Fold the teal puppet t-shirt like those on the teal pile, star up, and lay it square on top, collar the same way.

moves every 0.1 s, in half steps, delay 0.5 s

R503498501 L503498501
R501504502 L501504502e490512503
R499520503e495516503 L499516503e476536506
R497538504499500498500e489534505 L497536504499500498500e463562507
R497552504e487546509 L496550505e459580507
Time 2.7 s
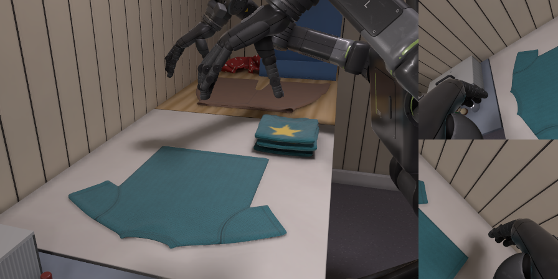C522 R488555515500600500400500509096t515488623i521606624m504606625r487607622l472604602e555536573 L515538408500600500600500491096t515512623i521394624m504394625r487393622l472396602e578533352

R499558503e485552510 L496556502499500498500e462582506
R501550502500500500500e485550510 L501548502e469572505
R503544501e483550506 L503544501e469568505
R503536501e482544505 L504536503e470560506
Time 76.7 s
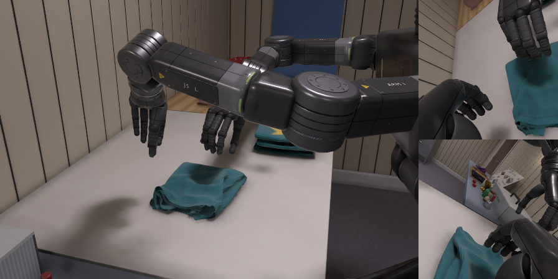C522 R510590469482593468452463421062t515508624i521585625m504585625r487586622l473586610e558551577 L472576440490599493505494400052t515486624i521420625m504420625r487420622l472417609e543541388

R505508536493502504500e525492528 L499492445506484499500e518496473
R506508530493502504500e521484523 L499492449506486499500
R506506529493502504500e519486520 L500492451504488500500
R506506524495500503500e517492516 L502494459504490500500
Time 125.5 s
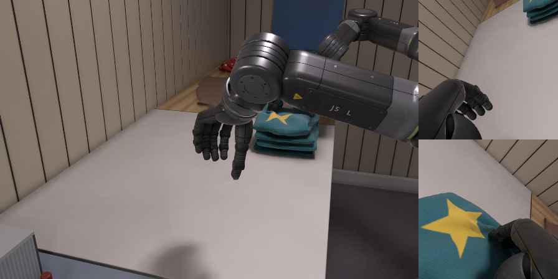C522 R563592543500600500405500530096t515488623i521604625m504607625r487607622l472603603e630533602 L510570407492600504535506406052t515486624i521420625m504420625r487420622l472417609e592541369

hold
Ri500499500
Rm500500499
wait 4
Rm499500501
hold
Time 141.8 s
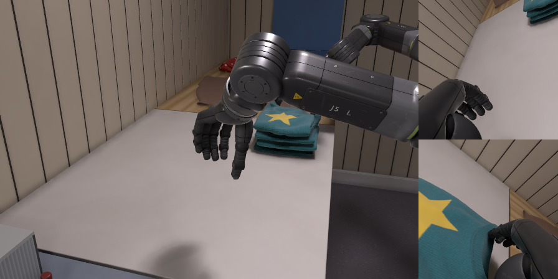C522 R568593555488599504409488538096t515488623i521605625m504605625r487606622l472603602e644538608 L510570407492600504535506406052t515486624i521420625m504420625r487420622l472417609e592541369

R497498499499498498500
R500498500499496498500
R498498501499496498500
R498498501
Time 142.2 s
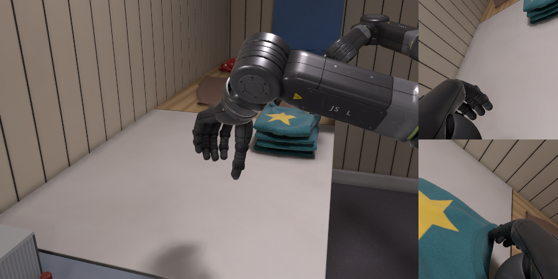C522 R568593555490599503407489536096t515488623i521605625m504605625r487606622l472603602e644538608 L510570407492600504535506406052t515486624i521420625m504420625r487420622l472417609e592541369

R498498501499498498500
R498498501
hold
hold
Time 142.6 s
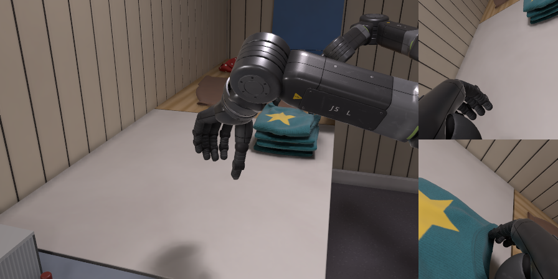C522 R567593555491600503407491535096t515489623i521605625m504605625r487606622l472603602e643538608 L509570407492600504535506406052t515486624i521420625m504420625r487420622l472417609e592541369

hold
R502498499
hold
hold
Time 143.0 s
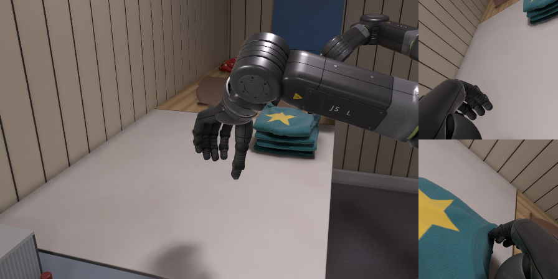C522 R566593555492600502406492533096t515489623i521605625m504605625r487606622l472603602e644538608 L510570407492600504535506406052t515486624i521420625m504420625r487420622l472417609e592541369

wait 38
R504494500
R507490501e505494502
R510482502e508490503
R511476504
R509464500
R504450495
R499438485502498499500
R494432476
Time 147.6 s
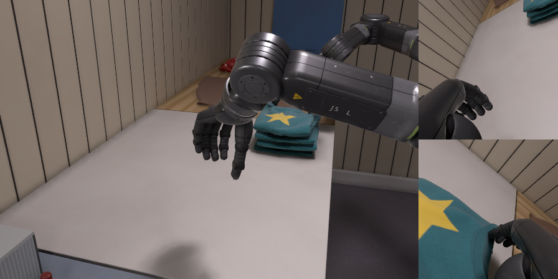C522 R567592555492600502406492533096t515489623i521605625m504605625r487606622l472603602e644537608 L509570407492600504535506406052t515486624i521420625m504420625r487420622l472417609e592541369

R491430464
R490436458e461456477
R490450463
R493466472
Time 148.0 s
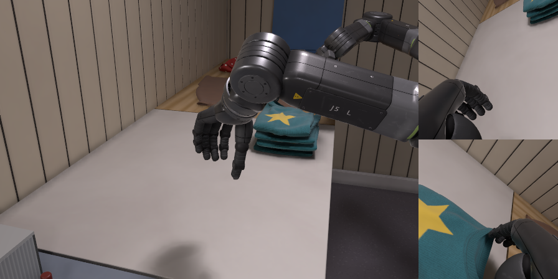C522 R568585555492600502406492533096t515489623i521605625m504605625r487606622l472603602e646535608 L510570407492600504535506406052t515486624i521420625m504420625r487420622l472417609e592541369

R497482486
hold
R503498501
hold
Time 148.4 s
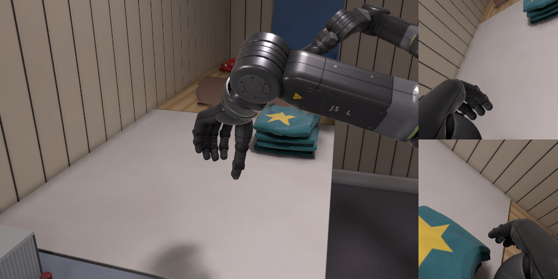C522 R566572549493600502406492532096t515489623i521605625m504605625r487606622l472603602e639528605 L509570407492600504535506406052t515486624i521420625m504420625r487420622l472417609e592541369

hold
hold
hold
hold
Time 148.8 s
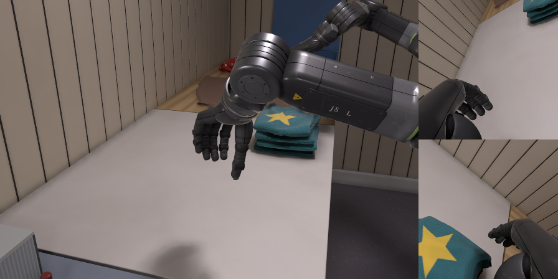C522 R565568545493600503406492533096t515489623i521605625m504605625r487606622l472603602e636525603 L510570407492600504535506406052t515486624i521420625m504420625r487420622l472417609e592541368

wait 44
Rt501501501i500501500l500497502
Rt521512503i501508497m500505500r500502500
Rt550543495i503523488m500517497r499510497l499502499
Rt558572477i505532479m501536487r498521491l495506496
Rt533588457i505529477m501535484r497526486l490517487
Rt495575457i503515486r496526482l490517485
Ri501506493m500511491l493511489
Rt482519490i500504496m500507493r498509491
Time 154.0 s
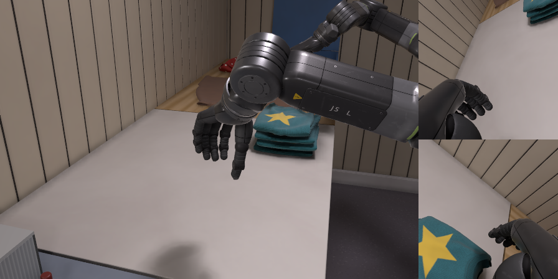C522 R565568545493600502406492533096t520491624i521607624m504606625r487606622l472601604e636525603 L510570407492600504535506406052t515486624i521420625m504420625r487420622l472417609e592541368

Rt489507497m500506494r499505495l499503496
R502498499498498501500m500504496r500503497
R502498499497492504500i500503496
R501498497498486505500r500500499
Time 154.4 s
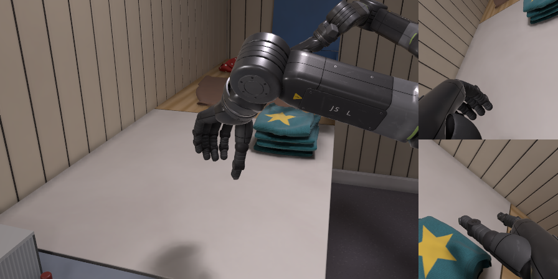C522 R565568545493600502406492533044t577583586i526639602m504645610r484635608l463616593e636525603 L510570407492600504535506406052t515486624i521420625m504420625r487420622l472417609e592541368

R501498497497480508500t500501499r500500499
R502500495497476508500i501503496
R502502495496474509500
R499502494494472510500
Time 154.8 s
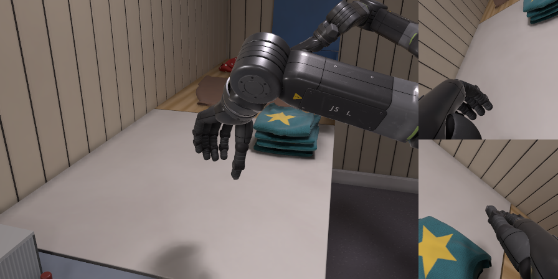C522 R565568545493600502406492532030t556603575i526642600m504653602r482645598l460622586e636525603 L510570407492600504535506406052t515486624i521420625m504420625r487420622l472417609e592541368

R499504494495470512500t501500500r500500501
R502506495495468512500
R501508493496466513500
R501510493495464512500t499500500
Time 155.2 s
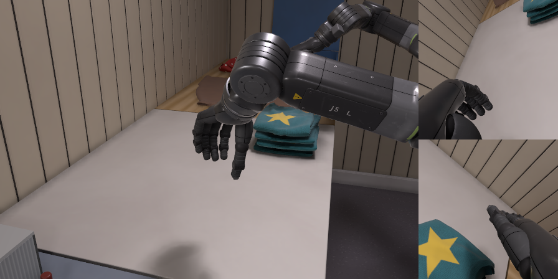C522 R564568544488599499403488520029t556604574i526641600m504653602r482645597l460622585e640528605 L510570407492600504535506406052t515486624i521420625m504420625r487420622l472417609e592541368

R501512493493464513500
R499514494494462514500
R498518492494462514500
R498520492494460514500t499501500
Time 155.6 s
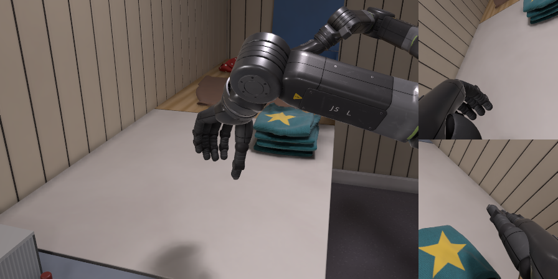C522 R564569543482598493402481499029t557604574i527642599m504653602r482645597l460622585e647533608 L510570407492600504535506406052t515486624i521420625m504420625r487420622l472417609e592541369

R498522492493460513500t501500500e514508506
R498524492494460514500t501500500
R498526492494462514500t499500500
R498528492494462514500
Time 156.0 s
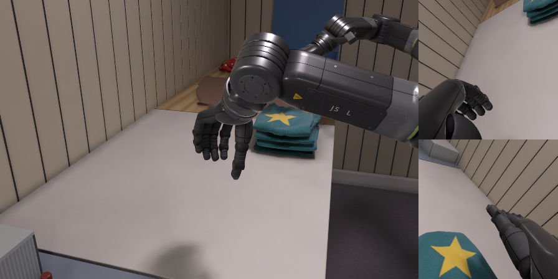C522 R563572541476596484407472475030t557603574i527642599m504653602r482645598l460622585e654539610 L510570407492600504535506406052t515486624i521420625m504420625r487420622l472417609e592541369

R498528492494462514500
R498528492496464513500
R498530492496464513500
R498528492495466512500
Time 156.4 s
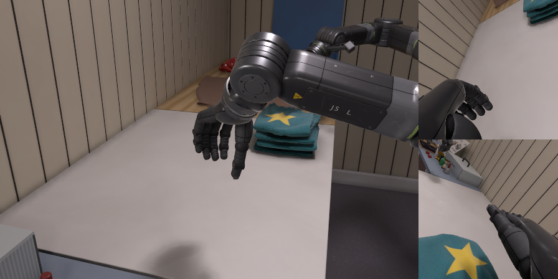C522 R562576539473592473421463452029t557604574i527642599m504653602r482645598l460622585e657541611 L510570407492600504535506406052t515486624i521420625m504420625r487420622l472417609e592541369

R498528492495470512500
R498530492496474511500
R500538491498484505500i500502498
R501548493499492503500i500503497
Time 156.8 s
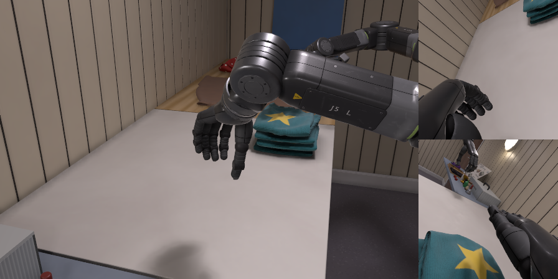C522 R562583537473589462439454435029t555604574i527642599m504653602r482645598l460622585e654544611 L509570407492600504535506406052t515486624i521420625m504420625r487420622l472417609e592541369

R501554493
R502552495i500502497e490534494
R501542497
R502532499
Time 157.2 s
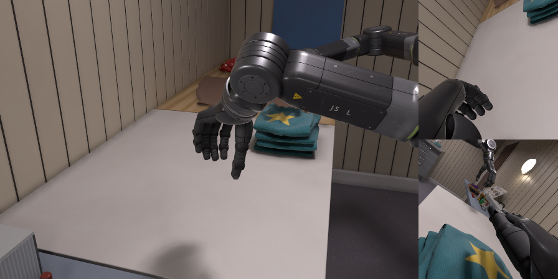C522 R561589535475585454458448426029t555604574i527642599m504653602r482645598l460622585e649548610 L509570407492600504535506406052t515486624i521420625m504420625r487420622l472417609e592541369

R502522499i500502498
R502522499
R500520500i500502497e498520496
R502518499e501522497
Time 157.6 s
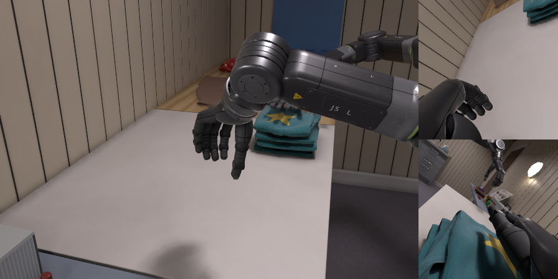C522 R560599533476585453462447424030t555604574i527644597m504653602r482645598l460622585e646553609 L510570407492600504535506406052t515486624i521420625m504420625r487420622l472417609e592541369

R503514501i500499501e501516497
R503510501e502510499
R502506499e499510498
R502506499e499512498
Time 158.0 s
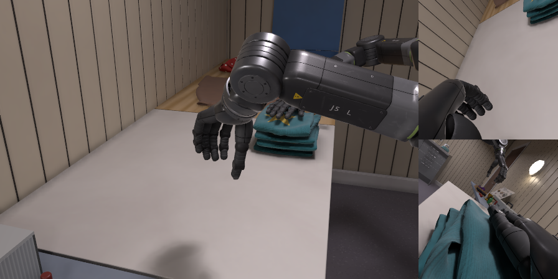C522 R560605534476585453461447425030t555604574i527644596m504653602r482645598l460622585e646557608 L510570407492600504535506406052t515486624i521420625m504420625r487420622l472417609e592541369

hold
hold
R502500499
hold
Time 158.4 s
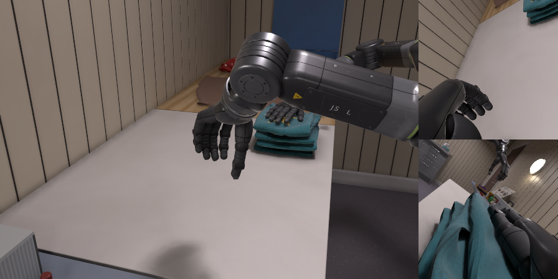C522 R560609534476585453461447425030t555604574i527644596m504653602r482645598l460622585e646560608 L510570407492600504535506406052t515486624i521420625m504420625r487420622l472417609e592541369

hold
Rt501500501
hold
hold
Rt498501500
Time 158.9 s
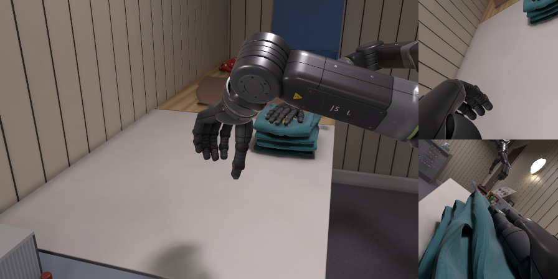C522 R560610534476585453461447424030t555604574i527644597m504653602r482645598l460622585e646561607 L510570407492600504535506406052t515486624i521420625m504420625r487420622l472417609e592541369

Rt495502500
hold
R502500499t498501500
R503504501502500499500t502499500
R503506501t502499500e501510497
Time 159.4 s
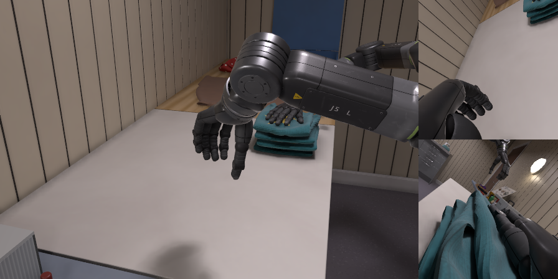C522 R560610534476585453461447424030t555604574i527644597m504653602r482645598l460622585e646561607 L510570407492600504535506406052t515486624i521420625m504420625r487420622l472417609e592541369

R503506501502500499500t499500500e501512497
R503506501t501499500
R500506500502500499500t502499500
R500508500t503499500
R503508501502500499500t503499500
R503508501
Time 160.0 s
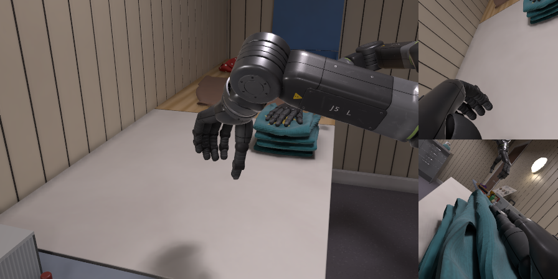C522 R561611534476585454461448424030t555604574i527644597m504653602r482645598l460623585e646562607 L510570407492600504535506406052t515486624i521420625m504420625r487420622l472417609e592541369

R503508501r500500499
Rl499500500
hold
hold
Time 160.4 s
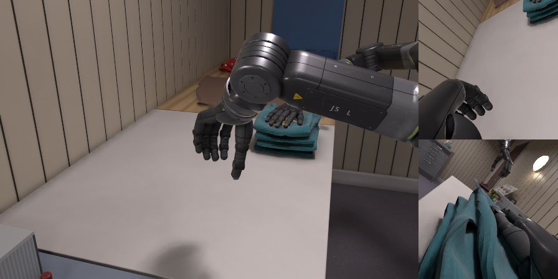C522 R560611534477586455461449423030t555604574i527644597m504653602r482645598l461623585e646563607 L510570407492600504535506406052t515486624i521420625m504420625r487420622l472417609e592541369

R502500499r500500501
R502492499t501499501l500500501
R503480501
R503468501t500500501
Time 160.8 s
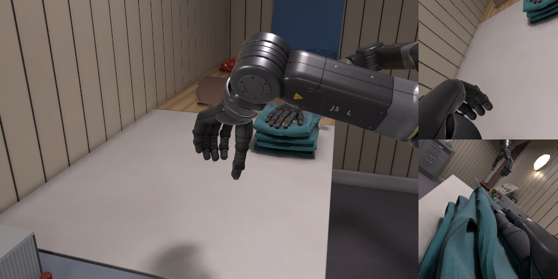C522 R561612534477587455461450423030t556604574i527644597m504653602r482645597l460623585e646563607 L510570407492600504535506406052t515486624i521420625m504420625r487420622l472417609e592541369

R502454499r500500499
R504444498t499501500
R504444500r500500499
R506446499
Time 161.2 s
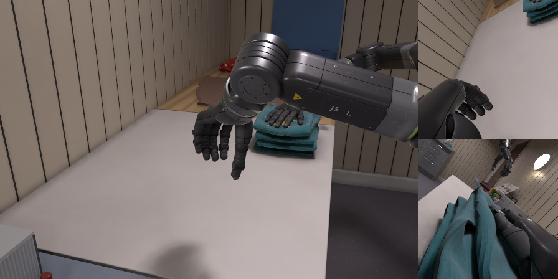C522 R561611534478587455460450423030t556603574i527644597m504653602r482645597l460623585e646562607 L509570407492600504535506406052t515486624i521420625m504420625r487420622l472417609e592541369

R509444500t501500499r500500501
R512438501502502499500t500500499
R513434500504508498500
R515434499506514495500t499500500
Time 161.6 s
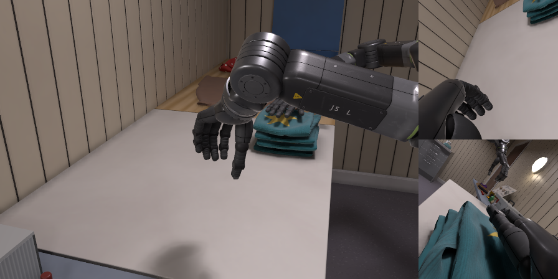C522 R561602534477586455461450423030t557603575i527644597m504653602r482645597l460623585e647560608 L510570407492600504535506406052t515486624i521420625m504420625r487420622l472417609e592541369

R521436501507520492500r500501499
R523434502511526490500
R525432501512530487500r500501498
R528432502512530487500
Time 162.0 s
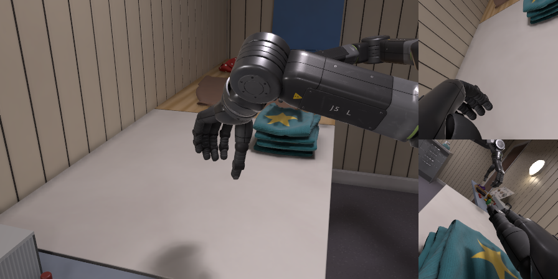C522 R562590534477587456460451423030t556604574i527644597m504653602r482645597l460623586e649556609 L509570407492600504535506406052t515486624i521420625m504420625r487420622l472417609e592541369

R530440502510530488500
R530444505510530488500r500501498e510476502
R530450505510530488500
R530456505511528490500
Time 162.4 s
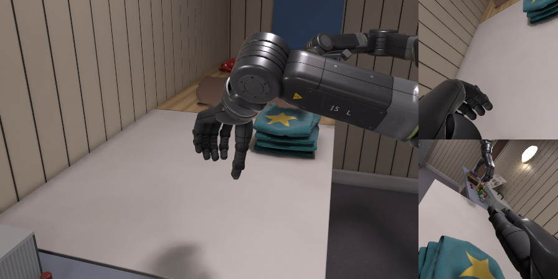C522 R566578535476591466445458428030t555604574i527644597m504653602r482646596l460623586e654550611 L510570407492600504535506406052t515486624i521420625m504420625r487420622l472417609e592541369

R530466505511524490500r500502497
R530470505509522491500
R525476505507518492500
R522482504506514495500
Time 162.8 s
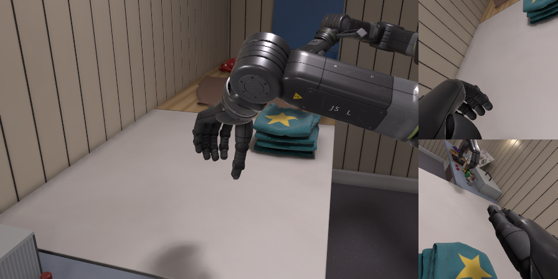C522 R572566536478595477428468438030t555604574i527644597m504653602r483643600l460623586e658545611 L510570407492600504535506406052t515486624i521420625m504420625r487420622l472417609e592541369

R514490502504510495500
hold
hold
hold
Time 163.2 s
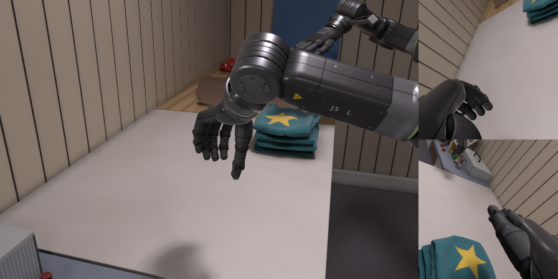C522 R578559538481597487416477450030t555604574i527644597m504653602r483642601l460623586e658542611 L510570407492600504535506406052t515486624i521420625m504420625r487420622l472417609e592541369

Rr500501499l500502498
Rt511492505i499495506m500498503
Rt523468520i497486514m500487511r500495504l501500500
Rt514438538i495471523m500473519r502483513l504495506
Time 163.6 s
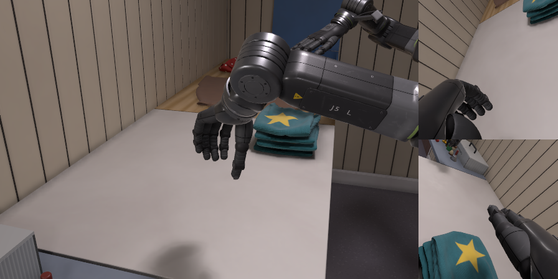C522 R580558538483598491413480455030t555604574i527644597m504653602r483642601l460623586e657541611 L510570407492600504535506406052t515486624i521420625m504420625r487420622l472417609e592541369

Rt479415544i496470520m500462518r504475517l507490511
Rt441414530i498480512m500470512r504473514l509488511
Rt446444512i499488505m500481505r502482507l508488510
Rt466471499m500491501r501490503l505492506
Rl502495503
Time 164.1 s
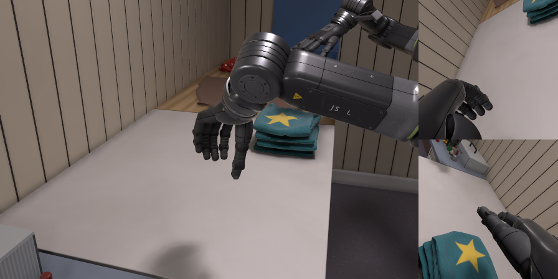C522 R580558538483598491413481455039t573586586i525635607m504645610r483639605l461623586e657541611 L510570407492600504535506406052t515486624i521420625m504420625r487420622l472417609e592541369

Rt496496499
Rt498498499r500499500 Lt500505500i500495500m500496500r500495500l501496500
Rl500499501 Lt500510500i500490500m500490500r500489500l500491499
Rl500499501 Lt500515500i500485500m500485500r500485500l500488497
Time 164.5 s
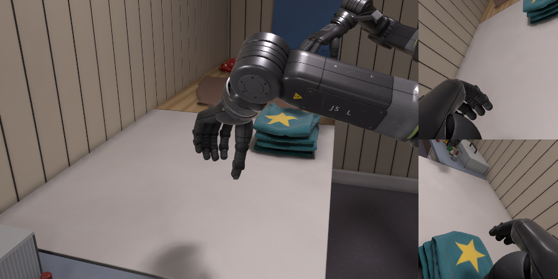C522 R580558538483598491413481455096t522495625i521607623m504609625r487609621l471608600e657541611 L510570407492600504535506406052t515486624i521420625m504420625r487420622l472417609e592541369

Rl500499501 Lt500517500i500484500m500483500r500483500l500487496
Rl500501499 Lt500517498i500485499m500483500r500484500l500488495
Lm500489500l500492496
Li500496499r500495499l500496498
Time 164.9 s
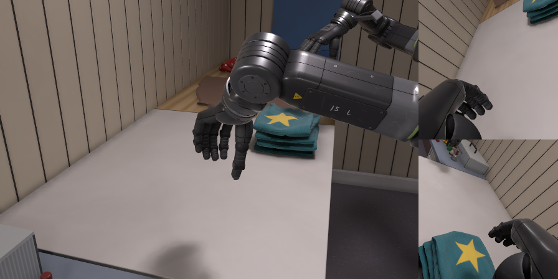C522 R580558538483598491413481455096t515488623i521606624m504606625r488607622l472604602e657541611 L510570407492600504535506406057t515489624i521417625m504418625r487417622l472414609e592541369

hold
hold
hold
hold
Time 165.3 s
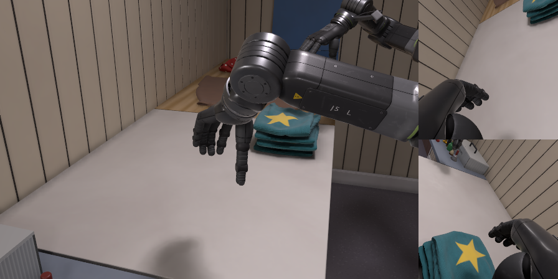C522 R580558538483598491413481455096t515487623i521606624m504606625r488607621l472603603e657541611 L510570407492600504535506406096t515509624i521396625m504396626r487396622l472398604e592541369

hold
hold
hold
hold
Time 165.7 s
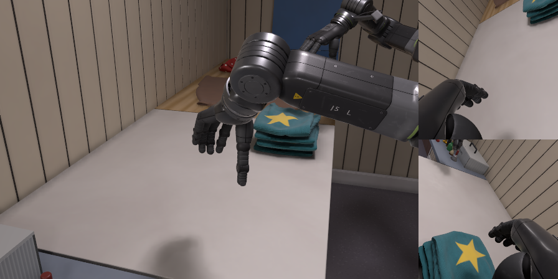C522 R580558538483598491413481455096t515487623i521606624m504606625r488607621l472601604e657541611 L510570407492600504535506406096t515513623i521395624m504394626r487393621l472396602e592541369

hold
hold
hold
hold
